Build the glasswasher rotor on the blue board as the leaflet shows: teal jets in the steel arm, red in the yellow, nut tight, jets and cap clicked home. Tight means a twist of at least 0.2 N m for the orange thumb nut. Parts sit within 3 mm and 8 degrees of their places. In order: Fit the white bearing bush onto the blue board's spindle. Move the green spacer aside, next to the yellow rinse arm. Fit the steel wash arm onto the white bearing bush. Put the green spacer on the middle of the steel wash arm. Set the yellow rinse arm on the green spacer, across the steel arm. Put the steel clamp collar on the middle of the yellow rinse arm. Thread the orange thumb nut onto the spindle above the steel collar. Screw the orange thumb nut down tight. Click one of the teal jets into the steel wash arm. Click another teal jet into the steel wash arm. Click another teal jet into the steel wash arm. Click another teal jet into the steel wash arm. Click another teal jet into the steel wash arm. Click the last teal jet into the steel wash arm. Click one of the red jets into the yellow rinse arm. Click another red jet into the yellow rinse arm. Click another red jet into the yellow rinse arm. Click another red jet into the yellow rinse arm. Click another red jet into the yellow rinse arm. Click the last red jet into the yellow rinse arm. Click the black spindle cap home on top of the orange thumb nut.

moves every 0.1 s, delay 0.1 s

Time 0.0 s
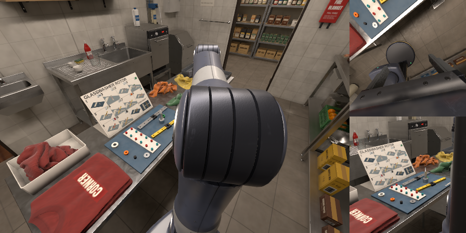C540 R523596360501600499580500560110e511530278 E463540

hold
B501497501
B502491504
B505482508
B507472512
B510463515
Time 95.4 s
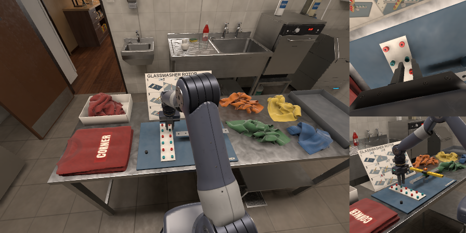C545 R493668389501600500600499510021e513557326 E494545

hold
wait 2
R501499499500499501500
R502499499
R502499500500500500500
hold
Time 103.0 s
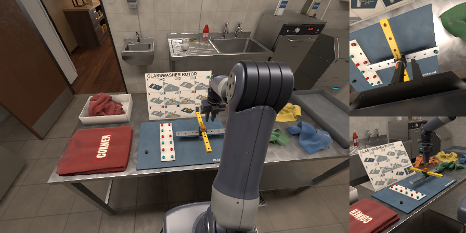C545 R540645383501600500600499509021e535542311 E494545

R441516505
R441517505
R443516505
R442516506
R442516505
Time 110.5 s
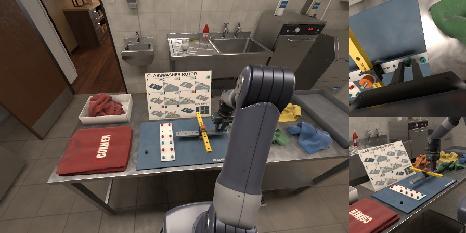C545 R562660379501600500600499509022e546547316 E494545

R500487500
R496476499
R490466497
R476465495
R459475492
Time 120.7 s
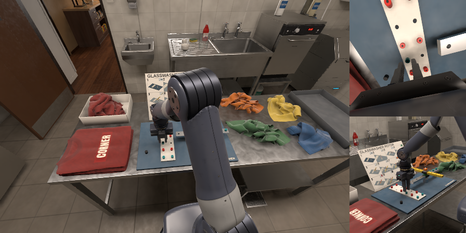C545 R483668367501600500600499509022e508549315 E494545

R502511500
R501504500
hold
hold
R501499499500500500478
hold
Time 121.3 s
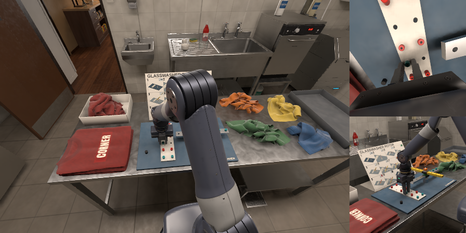C545 R484672367501600500600499509021e508550316 E494545

hold
hold
R501498499
R501492499
R502484500
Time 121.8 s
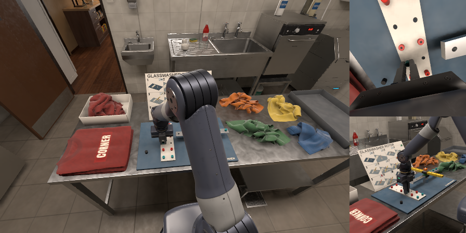C545 R484670367501600500600499509012e508549315 E494545

R508473502
R517466503
R533469507
R546477510
R553487512
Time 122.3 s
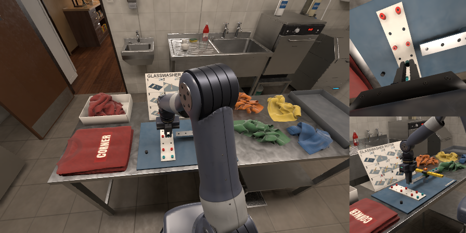C545 R497656370500600500600500509012e517543309 E494545

R554493512
R548497510
R540499508
R531501506
R523503505
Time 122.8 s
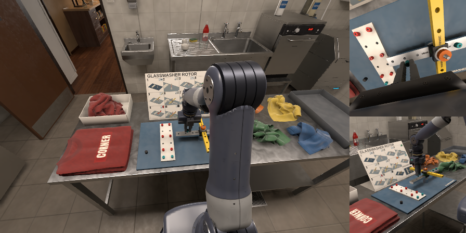C545 R520654375500600500600500509012e528542311 E494545

R515504503
R510505502
R505504500
hold
hold
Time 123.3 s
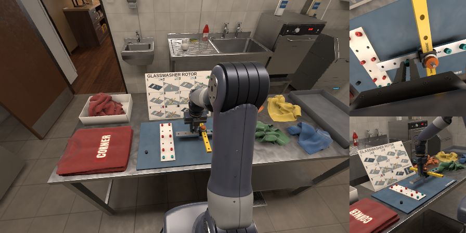C545 R525656376501600500600499509012e529543312 E494545

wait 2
R501502500
R501505500
R500506500
R500506499
R500507499
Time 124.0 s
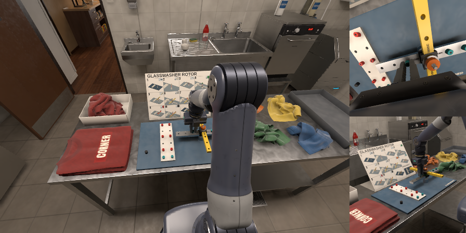C545 R525658376501600500600499509012e529544314 E494545

R501507499
R501503500
R501500500
hold
hold
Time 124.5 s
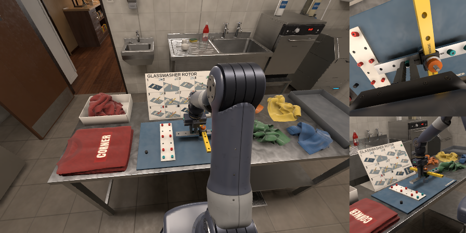C545 R525660376501600500600499509012e529544314 E494545

R501499500500500500514
R501499500500500500509
hold
R500500499
R500495499
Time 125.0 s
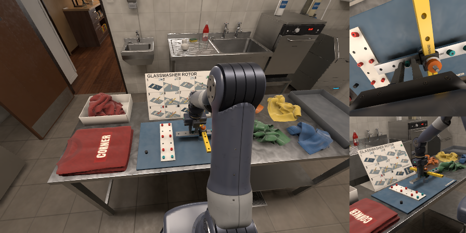C545 R525660376501600500600499509021e529544314 E494545

R499486498
R491484489
R478489475
R467499463
R461510457
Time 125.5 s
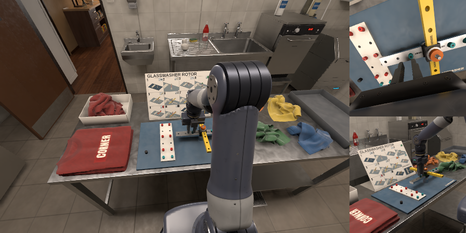C545 R518655369501600500600499509021e526539306 E494545

R463516457
R467517462
R472516468
R480514476
R486512483
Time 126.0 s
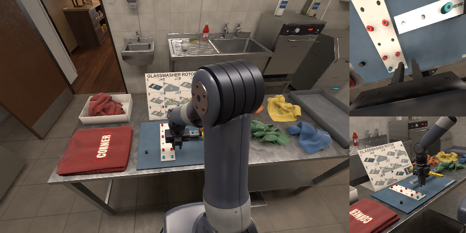C545 R500663349501600500600499509021e518538301 E494545

R492510490
R496508494
hold
hold
hold
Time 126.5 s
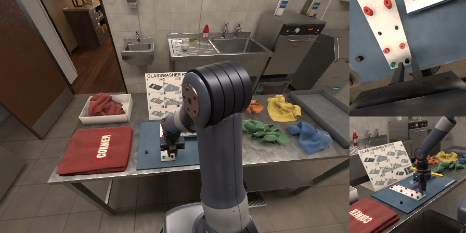C545 R497667345501600500600499509021e516539302 E494545

R500508500
R499515500
R500513499
R501505499500500501478
hold
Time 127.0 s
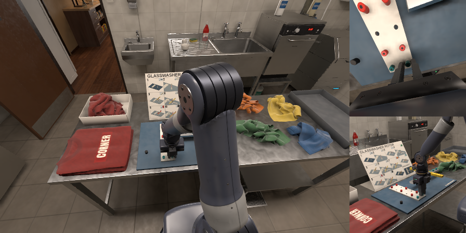C545 R496672345500600500600500509019e514541306 E494545

hold
hold
R500498500
R501492500
R503485502
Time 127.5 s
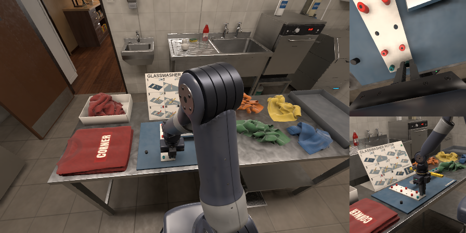C545 R496671346500600500600500509012e515541305 E494545

R510479514
R517476528
R524477538
R527479542
R525483539
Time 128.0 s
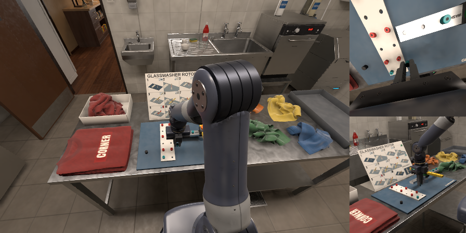C545 R506659361500600499600500509012e522540305 E494545

R522488533
R517493526501500499500
R512496519
R509500514
R506502509
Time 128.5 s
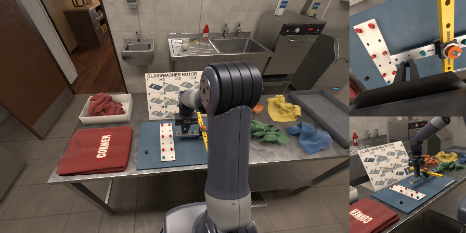C545 R515656374501600500600499509012e525543311 E494545

R503502504
hold
hold
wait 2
R501503498
R501506498
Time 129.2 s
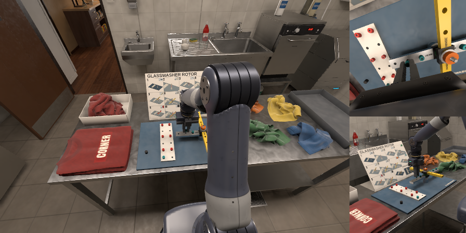C545 R515656376501600500600499509012e525543312 E494545

R501507499
R500506499
R500507499
R501507499
R501502499
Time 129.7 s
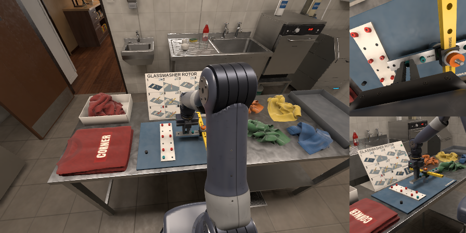C545 R515660375501600500600499509012e525544314 E494545

R501499499
hold
R501498499
hold
hold
R501499499
hold
hold
hold
R501499499500500500515
R501499499500500500509
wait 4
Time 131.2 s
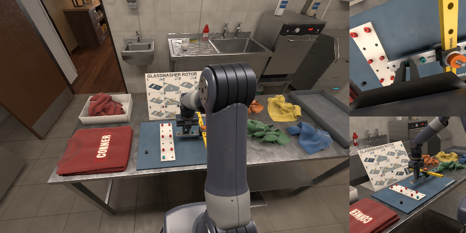C545 R515660375500600500600500509017e525544314 E494545

hold
hold
R500497499
R500490499
R496485495
R487484485
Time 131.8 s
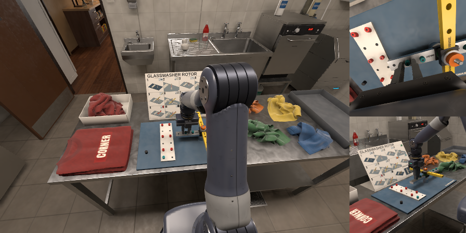C545 R515657375501600500600499509021e525543312 E494545

R477490475
R469502467
R465511463
R465515462
R468516464
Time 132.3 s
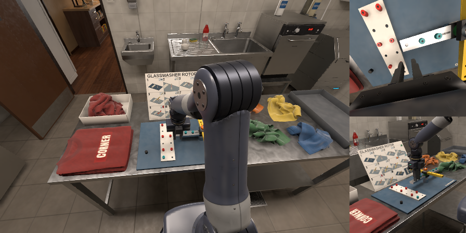C545 R500657360501600500600499509021e518539303 E494545

R472516469
R479513477
R484511482
R489509487
R494508492
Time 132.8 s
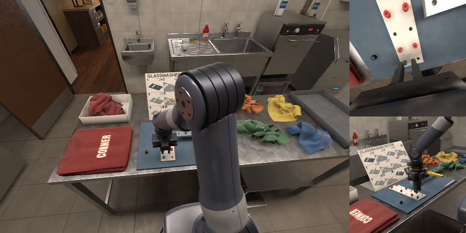C545 R487665346501600500600499509021e511540301 E494545

R497506495
R499503498
hold
hold
R501507500
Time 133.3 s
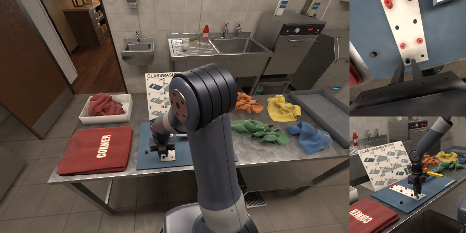C545 R485667345501600500600499509021e510540302 E494545

R501514500
R501512500
R501505499500500500478
hold
hold
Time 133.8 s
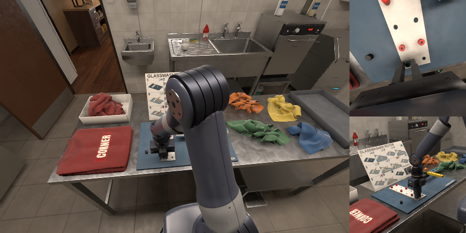C545 R485672345501600500600499509013e509543305 E494545

hold
R501498500
R501492500
R502485503
R510479514
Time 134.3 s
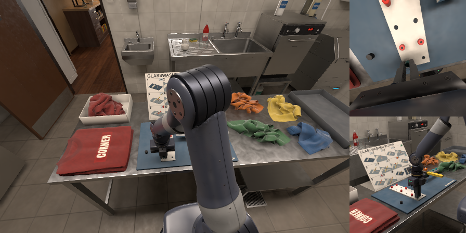C545 R486669345501600500600499509012e510541303 E494545

R519476527
R525477538
R529479543
R528484540
R523488534
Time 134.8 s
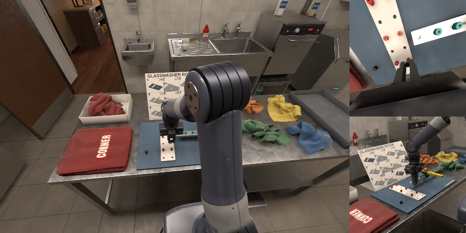C545 R499657364500600500600500509012e518541307 E494545

R517492526
R514496519
R510500513
R507503508
R503502504
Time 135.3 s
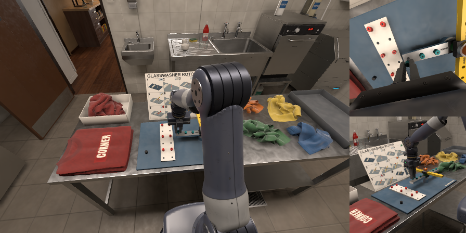C545 R505656374501600500600499509012e521544312 E494545

hold
hold
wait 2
R501503499
R501506499
R501506499
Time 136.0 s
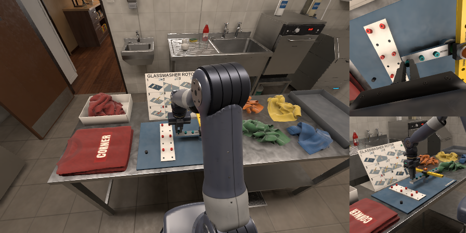C545 R505657375501600500600499509012e521544313 E494545

R501506499
R501507499
R501507499
R501502499
R501499499
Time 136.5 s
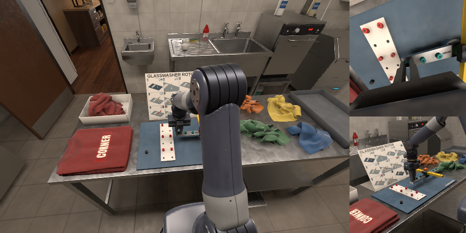C545 R505660375500600500600499509012e520545314 E494545

hold
hold
R501499499500500500514
R501499499500500500509
hold
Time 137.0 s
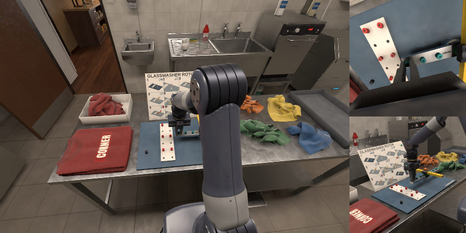C545 R505660375501600500600499509021e520545314 E494545

hold
R501495500
R500489500
R497486507
R490489519
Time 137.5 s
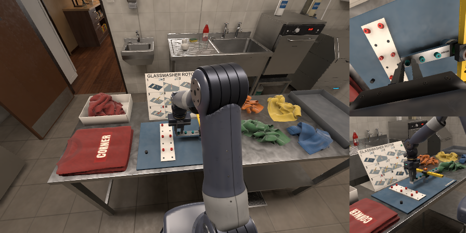C545 R505657375501600500600499509021e521544313 E494545

R484498531
R480510539
R480517538
R483519533
R487516525
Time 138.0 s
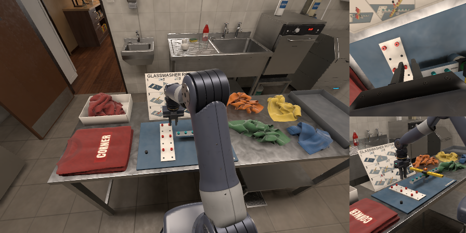C545 R496660393501600499600499509021e515557327 E494545

R491513517
R494511512
R497510507
R499506503
R500502501
